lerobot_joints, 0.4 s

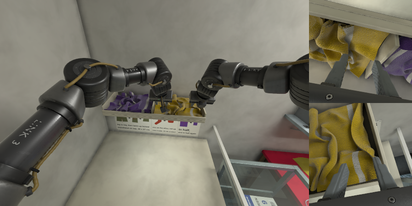R joints 114 10 -124 70 -52 -2 -25, 765 -149 612, 61 -1 -79, -2 -100 0, 44. L joints 107 -1 -111 56 -62 -6 -31, 765 47 609, 61 -1 -79, 2 100 0, 44. Torso joints 933. Base. Head 7 31. Camera 140 11 990, 85 10 -52, 12 -99 0
{"right_j1.pos": 113.6, "right_j2.pos": 9.7, "right_j3.pos": -123.8, "right_j4.pos": 70.2, "right_j5.pos": -52.3, "right_j6.pos": -1.9, "right_j7.pos": -25.2, "right_grip.pos": 40, "left_j1.pos": 106.9, "left_j2.pos": -1.5, "left_j3.pos": -111.0, "left_j4.pos": 56.3, "left_j5.pos": -61.6, "left_j6.pos": -6.2, "left_j7.pos": -30.8, "left_grip.pos": 40, "t1.pos": 932.6, "forward.pos": 0.0, "left.pos": 0.0, "turn_left.pos": 0.0, "pan.pos": 7.0, "tilt.pos": 31.4}

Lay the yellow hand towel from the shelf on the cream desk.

{"right_j1.pos": 112.6, "right_j2.pos": 9.7, "right_j3.pos": -123.9, "right_j4.pos": 70.6, "right_j5.pos": -51.7, "right_j6.pos": -3.1, "right_j7.pos": -24.8, "right_grip.pos": 40, "left_j1.pos": 105.9, "left_j2.pos": -1.6, "left_j3.pos": -111.2, "left_j4.pos": 55.7, "left_j5.pos": -61.1, "left_j6.pos": -6.2, "left_j7.pos": -31.1, "left_grip.pos": 40, "t1.pos": 932.6, "forward.pos": 0.0, "left.pos": 0.0, "turn_left.pos": 0.0, "pan.pos": 6.9, "tilt.pos": 31.5}
